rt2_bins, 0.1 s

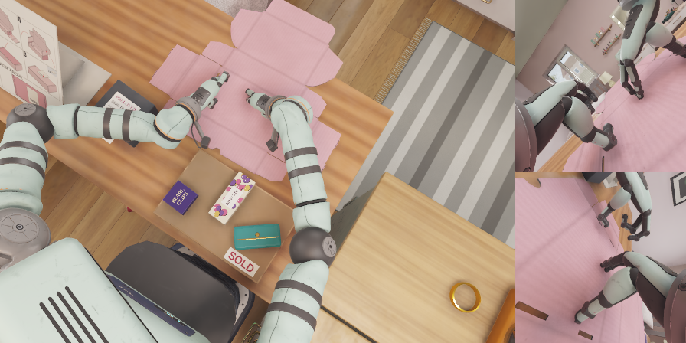R 606 69 11, 26 -2 -96, 14 99 2, 81, tips 13 -11 103, 18 89 104, 3 90 105. L 581 183 44, 57 -2 -82, -82 4 -57, 31, tips 13 -9 91, 13 -70 91, 5 -36 62. Base. Camera 227 -119 976, 23 11 -97, 53 -85 2

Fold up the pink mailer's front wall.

0 128 128 128 128 128 128 24 128 129 128 128 128 128 128 128 128 131 129 124 128 128 128 156 128 128 128 128 128 128 128 128 128 128 128 128
